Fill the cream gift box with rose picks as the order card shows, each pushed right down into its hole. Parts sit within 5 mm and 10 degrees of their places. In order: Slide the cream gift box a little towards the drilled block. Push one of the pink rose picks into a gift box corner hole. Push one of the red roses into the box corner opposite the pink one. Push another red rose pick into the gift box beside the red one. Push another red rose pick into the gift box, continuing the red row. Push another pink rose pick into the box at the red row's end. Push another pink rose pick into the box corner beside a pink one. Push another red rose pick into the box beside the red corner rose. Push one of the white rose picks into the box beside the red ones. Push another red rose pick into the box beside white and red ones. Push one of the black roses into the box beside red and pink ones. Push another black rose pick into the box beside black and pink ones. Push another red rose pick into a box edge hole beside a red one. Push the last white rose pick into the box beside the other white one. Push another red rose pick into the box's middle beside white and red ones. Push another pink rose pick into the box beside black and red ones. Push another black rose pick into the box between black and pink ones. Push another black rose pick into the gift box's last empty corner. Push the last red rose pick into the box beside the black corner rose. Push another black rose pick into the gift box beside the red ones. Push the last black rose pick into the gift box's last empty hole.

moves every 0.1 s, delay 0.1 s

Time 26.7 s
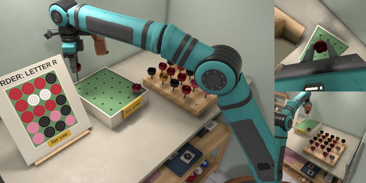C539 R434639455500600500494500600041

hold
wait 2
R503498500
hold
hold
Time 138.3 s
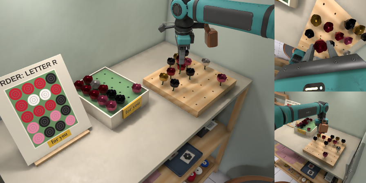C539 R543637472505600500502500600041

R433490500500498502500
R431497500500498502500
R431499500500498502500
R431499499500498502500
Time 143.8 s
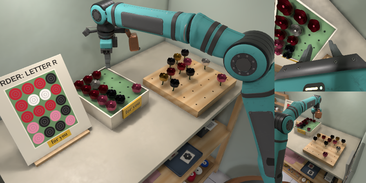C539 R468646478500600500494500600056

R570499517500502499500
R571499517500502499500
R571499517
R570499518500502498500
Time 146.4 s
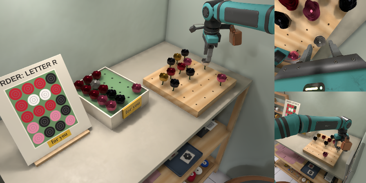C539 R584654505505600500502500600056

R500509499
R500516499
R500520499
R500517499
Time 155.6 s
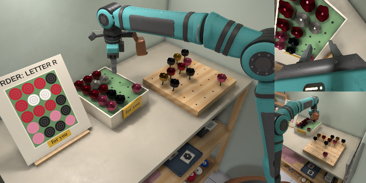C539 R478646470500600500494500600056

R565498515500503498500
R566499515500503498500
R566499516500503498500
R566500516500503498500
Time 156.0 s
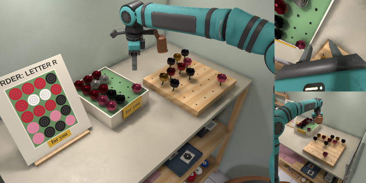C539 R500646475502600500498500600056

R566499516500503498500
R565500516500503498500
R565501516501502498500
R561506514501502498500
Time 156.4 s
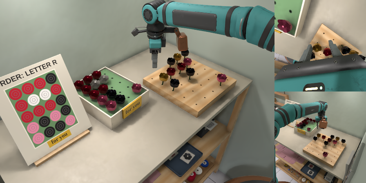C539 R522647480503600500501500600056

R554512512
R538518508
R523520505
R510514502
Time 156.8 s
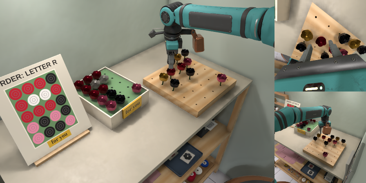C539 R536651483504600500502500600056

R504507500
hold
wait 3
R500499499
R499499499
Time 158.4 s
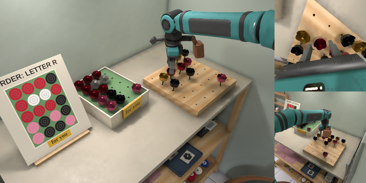C539 R537660483505600500502500600056

R501504499
R501501499
hold
R500499499500500500482
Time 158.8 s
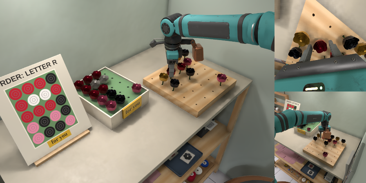C539 R537662483505600500502500600056

hold
hold
hold
hold
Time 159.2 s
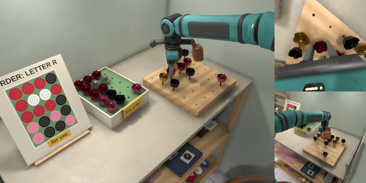C539 R537662483505600500502500600041

R501499499500500500496
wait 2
R501490500
R500479500
R500462499
R498448498
R492440495
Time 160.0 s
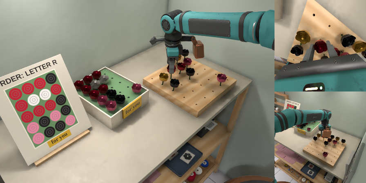C539 R537657483505600500502500600041

R483439492500499501500
R468449486
R455462481500498501500
R445478477499497501500
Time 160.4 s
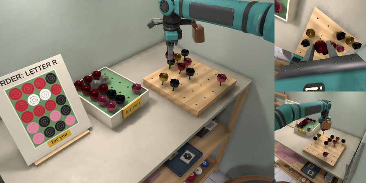C539 R530635480505600500501500600041

R440489475499497502500
R438496474499497502500
R437498474500497503500
R437499474
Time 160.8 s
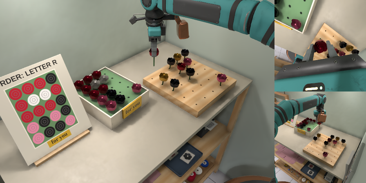C539 R510631473503600500498500600041

R438499474500497503500
R438499474
R439499474500497502500
R442505475
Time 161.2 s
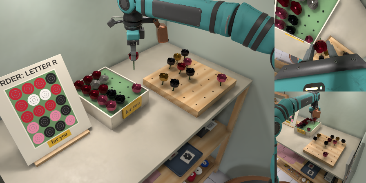C539 R491631465501600500495500600041

R449511478
R464518484
R479520491499500501500
R493514496
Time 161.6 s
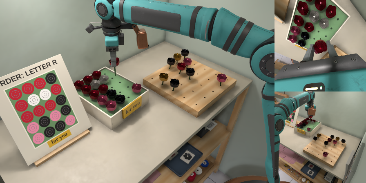C539 R471636458501600501493499600041

hold
hold
R501499500
hold
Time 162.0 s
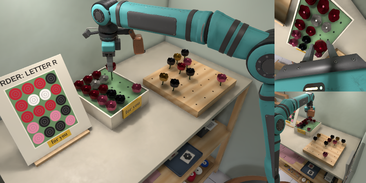C539 R470639457500600500494500600041

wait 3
R502498500
hold
hold
R501505500
R501513500
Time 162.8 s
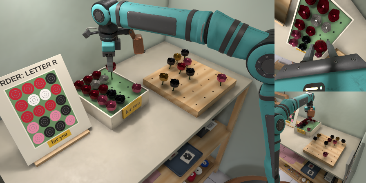C539 R470639457500600500494500600041

R500522499
R500526499
R501529499
R502531500
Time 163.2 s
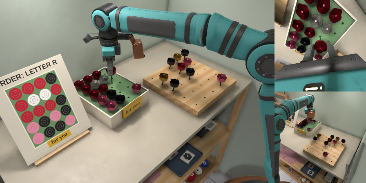C539 R470646457500600500494500600041

R502532500
R502531500
R502526500
R502519500
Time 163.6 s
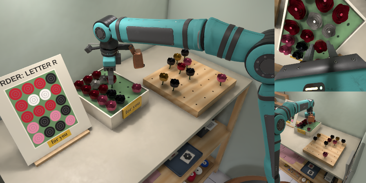C539 R470658457500600500494500600041

R502510500
hold
hold
R502501500500500500515
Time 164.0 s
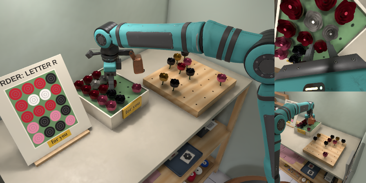C539 R470661457500600500493500600041

hold
hold
hold
R501497499
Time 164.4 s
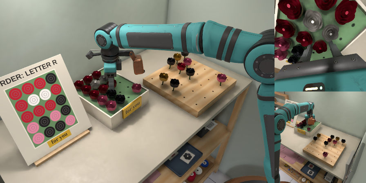C539 R470662457500600500493500600056

hold
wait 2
R501490500
R502480500
R505468501
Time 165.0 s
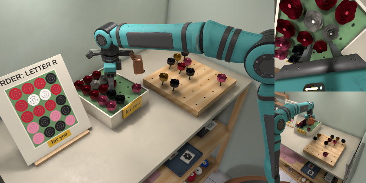C539 R470661457500600500493500600056

R511462501
R526465503
R542472505
R557483507
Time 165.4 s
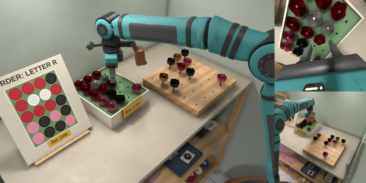C539 R473650457500600500493500600056

R564491508500501499500
R567496508
R568498508
R568499509500502499500
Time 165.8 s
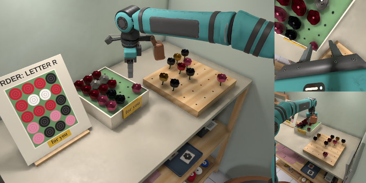C539 R493646460500600500494500600056

R568499508
R567499509500502498500
R567499508501502498500
R567499508501502498500
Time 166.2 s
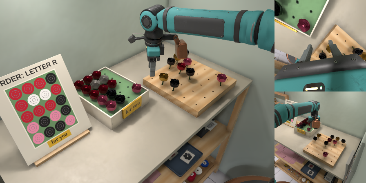C539 R516646462501600500496500600056

R567499508501502498500
R568499508
R567499508500502498500
R567499508
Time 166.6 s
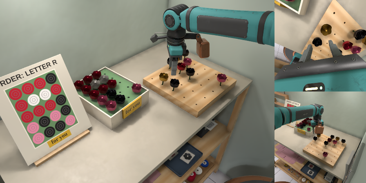C539 R541646465502600500498500600056

R567499508500502498500
R567499508
R567499508500502498500
R567499508
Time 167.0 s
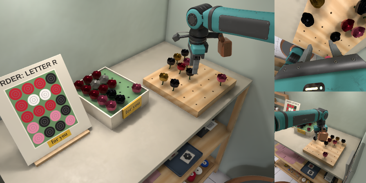C539 R564647468504600500500500600056

R567501508
R563506508
R556512507
R539518505
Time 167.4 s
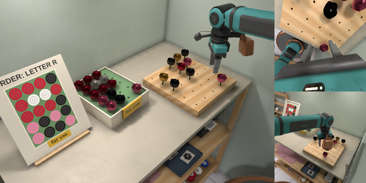C539 R584647470504600499501501600056

R523519502
R510515501
R504507500501500499500
hold
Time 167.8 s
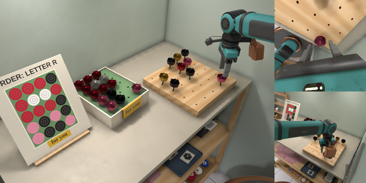C539 R594654471505600499501501600056

hold
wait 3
R500499499
R499500499
hold
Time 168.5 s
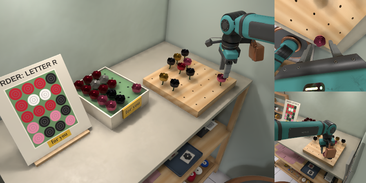C539 R594654471505600500501500600056

R499499499
hold
hold
R499504499
R499510499
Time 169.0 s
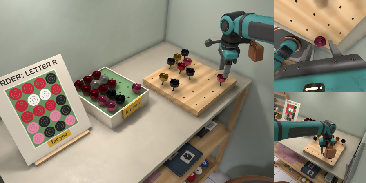C539 R594654471505600500501500600056

R499517499
R499519499
R500516499
R500510499
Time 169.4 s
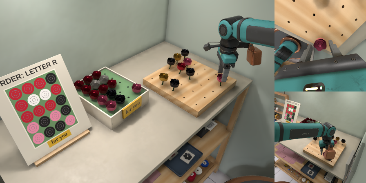C539 R593661471505600500501500600056

R501504499
hold
hold
R500499499500500500482
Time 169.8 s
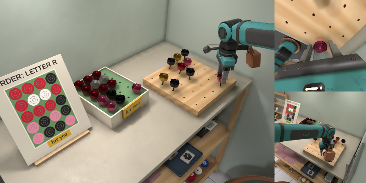C539 R594662471505600500501500600056

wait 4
R500499499500500500496
hold
hold
R500491499
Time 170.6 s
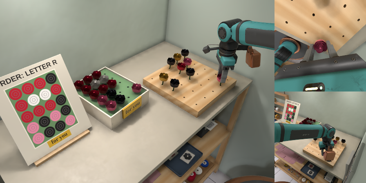C539 R594662471505600500501500600041

R500480499
R500462499
R498449499
R492441497
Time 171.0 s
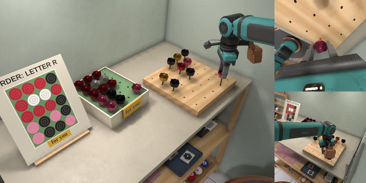C539 R593654471505600500501500600041

R482440495
R468449492
R454461489
R443477487500499501500
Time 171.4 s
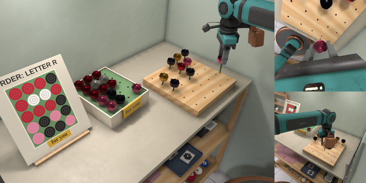C539 R586635470506600500501500600041

R437489486
R435496485500498502500
R434499485499498502500
R434500485499498502500
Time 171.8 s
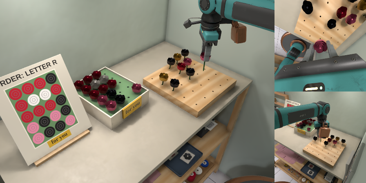C539 R563631465505600501500499600041

R434500485499498502500
R434500485500498502500
R434499485500498502500
R434499485500498502500
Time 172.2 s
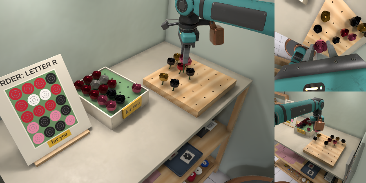C539 R540631461504600500498500600041

R433499485500498502500
R433500485499498502500
R434500485499498502500
R434500485
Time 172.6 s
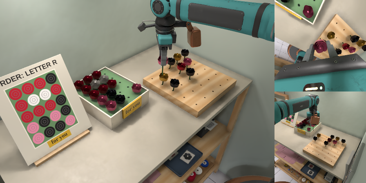C539 R520631457502600500496500600041

R435499485500499502500
R434499485500499502500
R436500486500499502500
R440506487
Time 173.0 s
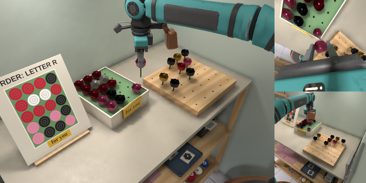C539 R495631452501600500494500600041

R447513488
R462518491
R478520495
R492514498
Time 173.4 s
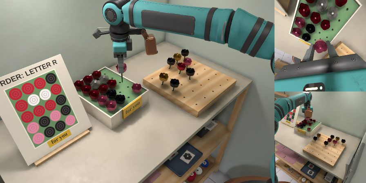C539 R480637449501600500494500600041

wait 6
R502498500
hold
hold
R502506500
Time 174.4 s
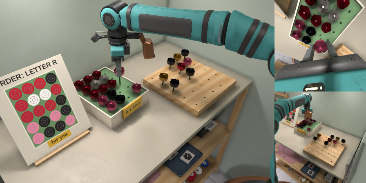C539 R479639449500600500494500600041

R501513500
R501522500
R501525500
R502529500
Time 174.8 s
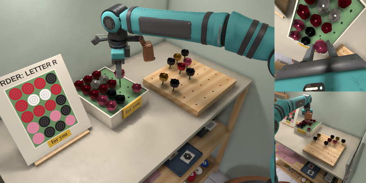C539 R479644449500600500494500600041

R502531500
R502532500
R502531500
R502526499
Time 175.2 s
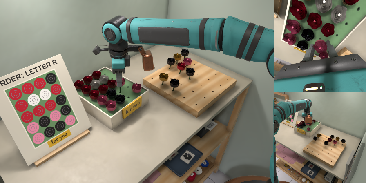C539 R479655449500600500494500600041

R502519500
R502510500
hold
hold
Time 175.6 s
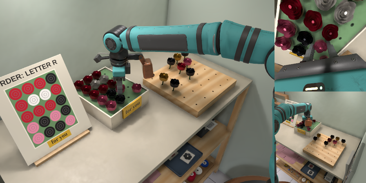C539 R479661449500600500494500600041

R502501500500500500515
hold
hold
hold
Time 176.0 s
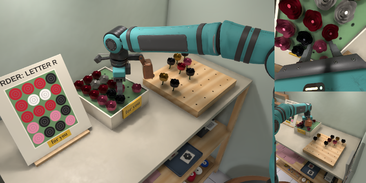C539 R480662449500600500494500600056

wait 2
R501489500
R502479500
R506466500
R513461502
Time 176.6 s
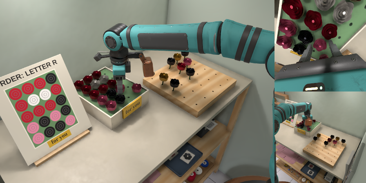C539 R480656449500600500494500600056

R529465506
R546474510500501501500
R560485512500502501500
R567492514500503502500
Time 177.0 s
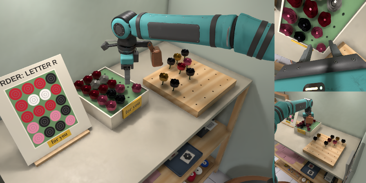C539 R490647451499600500494500600056

R569497514500503502500
R569499514500503502500
R569499514500504501500
R568500514500504501500
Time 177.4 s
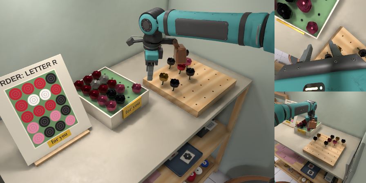C539 R516646456496600500499500600056

R565506514500503501500
R559512512
R543518508
R526520505
